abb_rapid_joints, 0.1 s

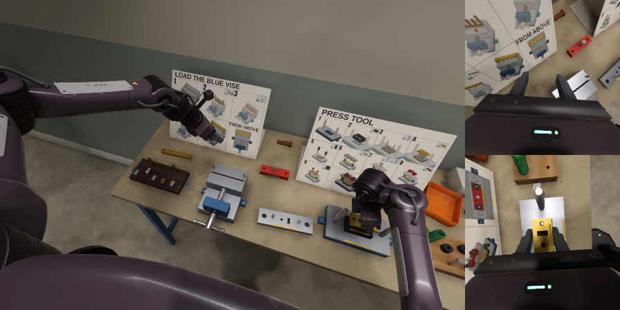R joints 16 14 -5 80 -58 -101 -32, 499 -306 942, 0 -40 -92, -100 -1 0, 40. L joints 88 56 -112 87 -33 5 -98, 613 254 1043, 42 -35 -84, -64 -77 0, 57. Torso joints 915. Base. Camera 128 25 1618, 57 19 -80, 32 -95 0
T_ROB_R: MoveAbsJ [16.2,13.6,-5.2,80.0,-58.1,-100.9,-31.6], vmax, fine, tool0;
T_ROB_R: g_MoveTo 39.8;
T_ROB_L: MoveAbsJ [87.5,56.0,-112.1,86.6,-32.9,5.0,-97.6], vmax, fine, tool0;
T_ROB_L: g_MoveTo 56.9;
Set_torso [914.8];
Set_base [0.0,0.0,0.0];

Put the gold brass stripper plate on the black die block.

T_ROB_R: MoveAbsJ [16.4,14.0,-5.9,79.5,-57.9,-100.2,-31.2], vmax, fine, tool0;
T_ROB_R: g_MoveTo 29.9;
T_ROB_L: MoveAbsJ [87.5,56.1,-112.1,86.6,-32.9,5.0,-97.6], vmax, fine, tool0;
Set_base [0.0,-0.2,0.0];
